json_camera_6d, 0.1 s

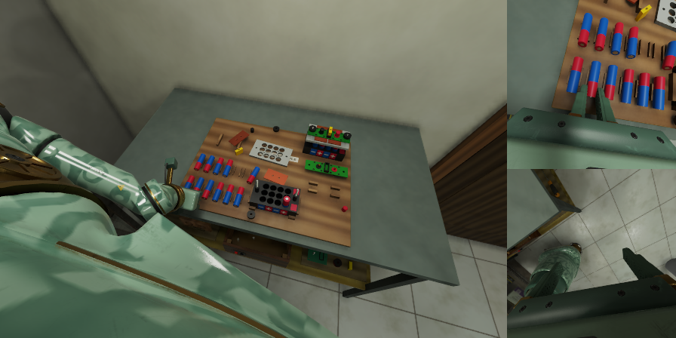R 526 310 348, 0 58 82, 84 44 -31, 110. L -184 75 655, 14 4 99, 97 21 -15, 17. Base. Head 32 55. Camera 608, 0 -58 -82
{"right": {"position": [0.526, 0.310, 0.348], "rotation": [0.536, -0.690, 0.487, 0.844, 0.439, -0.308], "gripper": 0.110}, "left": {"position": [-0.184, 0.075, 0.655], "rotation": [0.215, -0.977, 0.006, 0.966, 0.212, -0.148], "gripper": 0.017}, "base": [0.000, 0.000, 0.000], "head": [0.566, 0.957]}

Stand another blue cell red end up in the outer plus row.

{"right": {"position": [0.526, 0.311, 0.348], "rotation": [0.536, -0.690, 0.487, 0.844, 0.439, -0.308], "gripper": 0.110}, "left": {"position": [-0.176, 0.059, 0.633], "rotation": [0.179, -0.981, 0.080, 0.974, 0.165, -0.153], "gripper": 0.000}, "base": [0.000, 0.000, 0.000], "head": [0.566, 0.957]}
